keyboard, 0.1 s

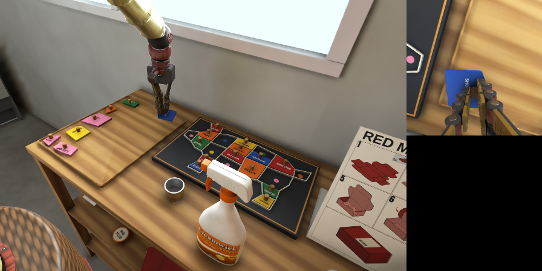R -132 502 790, 0 100 1, -98 0 19, 10. Base. Camera 1450, 4 63 78, 100 -6 0

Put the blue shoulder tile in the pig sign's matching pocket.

> d18 s7 e8 x10
